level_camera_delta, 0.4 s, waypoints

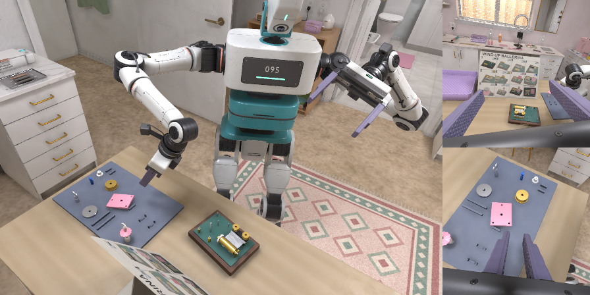R -200 653 644, -49 86 16, 27 -2 96, 26. L 307 370 616, -68 30 -67, -73 -29 61, 128. Base. Camera 1562, 3 62 78, 100 -6 0

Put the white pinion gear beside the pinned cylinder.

R369508570507504526500 L500500500500500500500 B500500500
